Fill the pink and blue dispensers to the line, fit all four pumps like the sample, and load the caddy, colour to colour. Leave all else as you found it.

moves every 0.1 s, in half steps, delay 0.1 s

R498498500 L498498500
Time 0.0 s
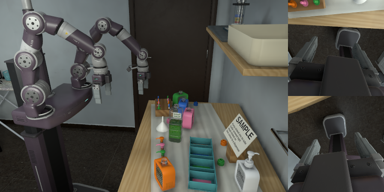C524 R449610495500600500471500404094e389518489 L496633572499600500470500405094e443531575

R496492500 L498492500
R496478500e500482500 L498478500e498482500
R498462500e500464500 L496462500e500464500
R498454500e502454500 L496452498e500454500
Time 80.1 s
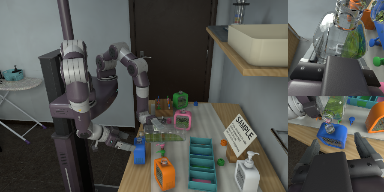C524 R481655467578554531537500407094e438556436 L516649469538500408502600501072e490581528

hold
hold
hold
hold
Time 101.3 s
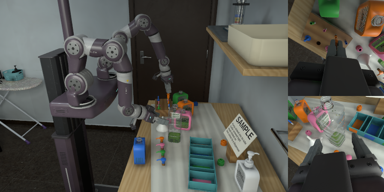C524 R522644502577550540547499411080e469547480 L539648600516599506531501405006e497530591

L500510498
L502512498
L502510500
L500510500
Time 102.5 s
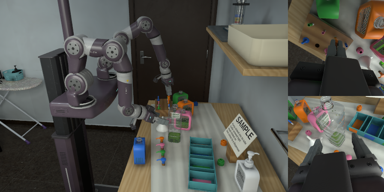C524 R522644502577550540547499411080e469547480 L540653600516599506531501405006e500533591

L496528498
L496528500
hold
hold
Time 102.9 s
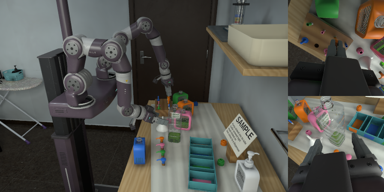C524 R521644502577549540547499411080e469547480 L540653599517598507531501405006e501534591

L500514504
L498496504
L498468502
L498436500
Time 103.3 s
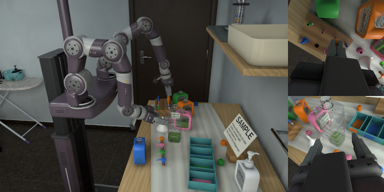C524 R522644502577550540547499411080e469547480 L540653600516598506531501405006e500534591

L496406498
L498390498
L506386492500508500500
L520392482500516502500
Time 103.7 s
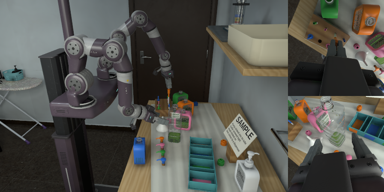C524 R522644502577550540547499411080e469547480 L540636600517598506531501405006e490523589

L547410467500522502500
L569426454500524500500
L579438446498526500500
L577448448498526500500
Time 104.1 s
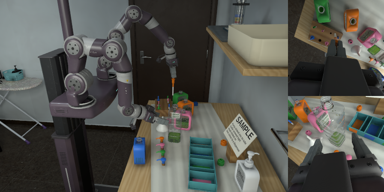C524 R522644502577550540546499411080e469547480 L549617594516599504518501402006e485517585

L567470453498524498500
L557494459500520498500
L533524475500514498500
L512544490500508498500
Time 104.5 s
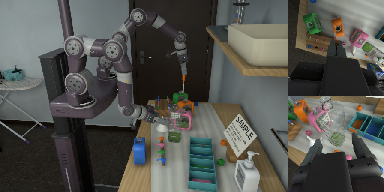C524 R522644502577550540546499411080e469547480 L564611583516599501501501400006e492522582

L500534498
hold
hold
L496498500
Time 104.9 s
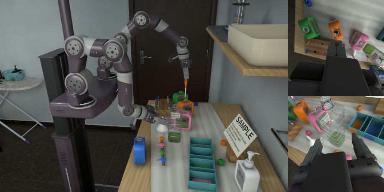C524 R522644502577550540547499411080e469547480 L566617582517599500497501400006e495525581

hold
hold
hold
L498498502500502500500
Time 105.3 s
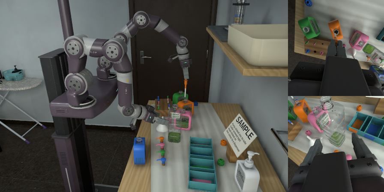C524 R522644502577550540547499411080e469547480 L565617582517599500498501400006e495525581

hold
hold
hold
L500506494
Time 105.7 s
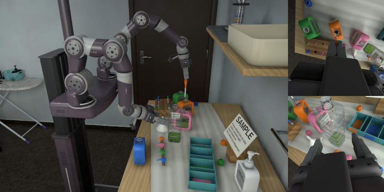C524 R522644502577550540547499411080e469547480 L565617582517599500497501400006e495525581

L500518490
L500534492
L498550498
L498566500
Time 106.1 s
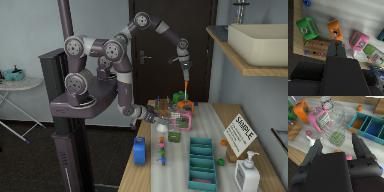C524 R522644502577550540547499411080e469547480 L566621581517599500497501400006e497527581

L498576500
L498574500
L498568500
L498560500
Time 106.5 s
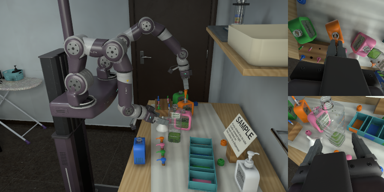C524 R522644502577550540547499411080e469547480 L566636581517599500497501400006e503534581

L498548500
L496536500
L496524500
L498514500
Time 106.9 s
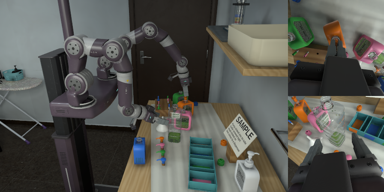C524 R522644502577550540547499411080e469547480 L566648581517599500497501400006e507540581

L498508500
hold
hold
hold
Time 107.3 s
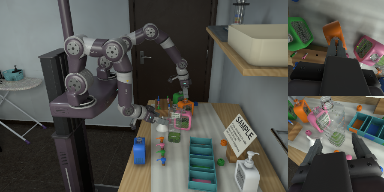C524 R522644502577550540547499411080e469547480 L566650581517599500497501400006e508542581

hold
hold
hold
hold
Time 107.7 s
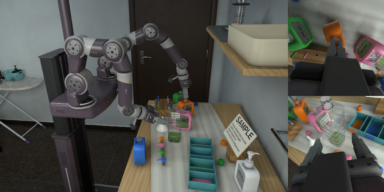C524 R522644502577550540547499411080e469547480 L566650581517599500497501400006e508542581

L498496500500500500524
hold
hold
hold
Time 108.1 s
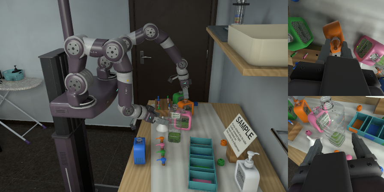C524 R522644502577550540547499411080e469547480 L566650581517599500497501400030e508542581

R498484498502502500500 L496484498
R498456496506508500500 L496458498
R498432492508512498500 L496430500
R498422492508514496500 L494410500
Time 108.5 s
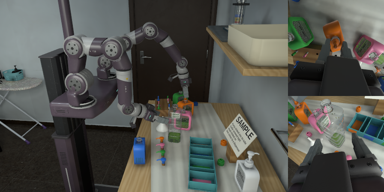C524 R522641502578549539544501410080e467544480 L566646581517599500497501400030e507539581

R500422492508514496500e468440509 L486402502e480470500
R500420494508514496500e474438509 L474402501e450442501
R500422496506512498500e474436507 L460406505e442436501
R498422500504506498500 L448410507
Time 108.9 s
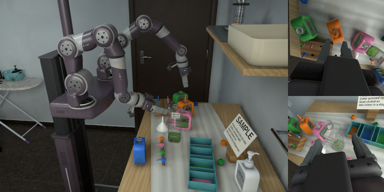C524 R522624500583545533535506406080e459531482 L563627581517599500497501400030e498528581

R494424506502500500500e462438505 L440418507e462470501
R494422510498494500500 L442420507
R496426512494488502500 L446426507
R500424508492484502500e444448503 L454432505e464480501
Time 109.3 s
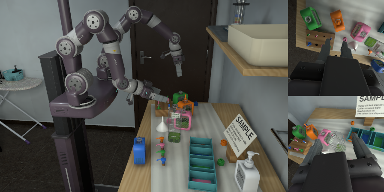C524 R522608501583545533534507406080e450517484 L553610583517599500497501400030e483517581

R500426504492482502500 L468452503
R502428504492482502500 L484476502
R502444500492488502500
R500472500
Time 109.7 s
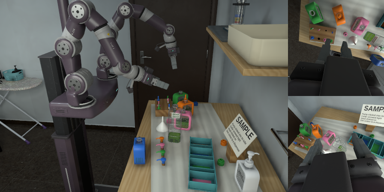C524 R522593502578549539544501410080e437508485 L546600584517598500497501400030e474512582

hold
hold
hold
hold
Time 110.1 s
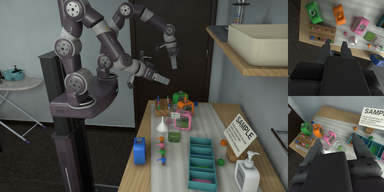C524 R522589502577550540546500411080e434507485 L546600584517599500497501400030e474512582

hold
R496498500
hold
R496500500
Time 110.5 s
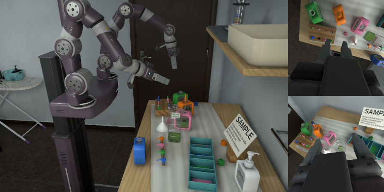C524 R522589502577550540546500411080e434507485 L546600584517599500497501400030e474512582

hold
hold
hold
R498504500 L498504500
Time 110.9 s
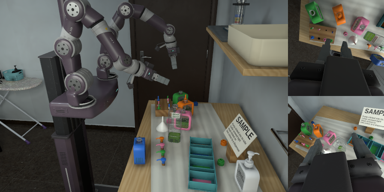C524 R522589502577550540546500411080e434507485 L546600584517599500497501400030e474512582

R498512500e500516500 L498514500e500516500
R498524500e498528500 L498526500e500528500
R498534500e498538500 L498534500e498538500
R498542500e504542498 L498542500e500540500
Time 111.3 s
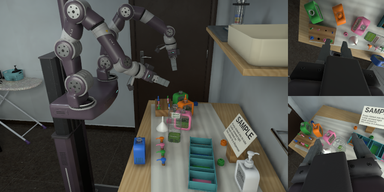C524 R522593502577550540546500411080e434510485 L546603584517599500497501400030e474515582

R498552500e510546498 L498552500e504546500
R498548498e506546498 L498546500e502544500
R498544500e502544500 L498544500e500544500
R496542500e500544500 L496542500e500544500
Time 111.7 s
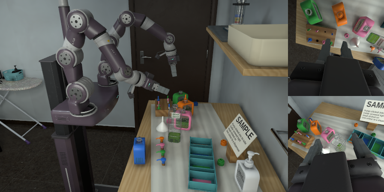C524 R522603502577550540546500411080e436519485 L546613584517599500497501400030e475524582

R496542500e500544500 L496542500e500544500
R498538500e498544500 L498538500e498542500
R498540500e498544500 L498540498e500542500
R498538500e498542500 L498538498e498542500
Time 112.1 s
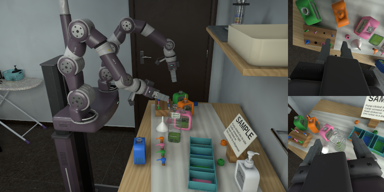C524 R522612502577550540546500411080e436528485 L546622584517599500497501400030e475533582

R498540500e500542500 L498540500e500542500
R496542500e502542500 L498542500e500542500
R496540500e500542500 L496540500e500542500
R498540498e500542500 L498538500e498542500
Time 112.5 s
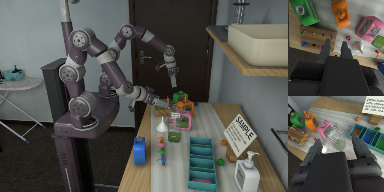C524 R522621502577550540546500411080e436537485 L546631584517599500497501400030e475542582

R498540498e498544500 L498538500e500542500
R498542500e500544500 L498542500e500544500
R498542500e500544500 L498542500e500544500
R498542500e500544500 L498542500e500544500
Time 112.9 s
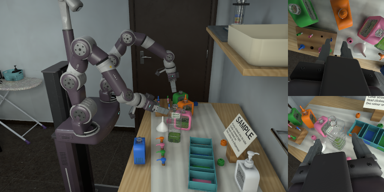C524 R522630502577550540546500411080e436546485 L546640584517599500497501400030e475551582

R498540500e498544500 L498540500e500542500
R498538500e498542500 L496538500e498542500
R498534500e494540500 L496534500e496542500
R496526500e490536502 L498524500e496536500
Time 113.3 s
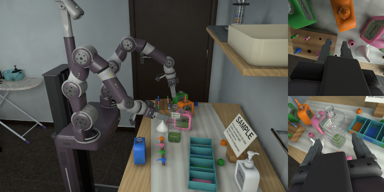C524 R522639502577550540546500411080e435555485 L546649584517599500497501400030e475560582

R496514500e492522500 L498514500e498522500
R498504500e498508500
hold
hold
